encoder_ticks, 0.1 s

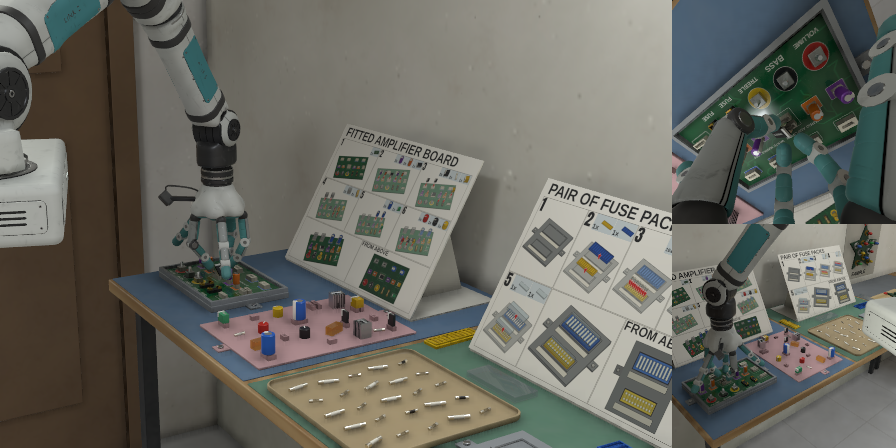R joints -52 57 86 0 36 33, 424 467 43, 0 0 -100, 95 31 0, 23, tips 0 -19 147, 113 -37 129, 12 15 146, -12 16 147, -108 -35 134. Torso joints 761. Base. Camera 214 -1444 650, 21 94 -27, 98 -22 0
1457,2702,3028,2051,2463,2429,23,0,-19,147,113,-37,129,12,15,146,-12,16,147,-108,-35,134,761,0,0,2048

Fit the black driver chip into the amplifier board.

1453,2692,3043,2051,2458,2432,19,0,-17,146,112,-37,129,11,14,145,-10,14,146,-112,-36,130,761,0,0,2048
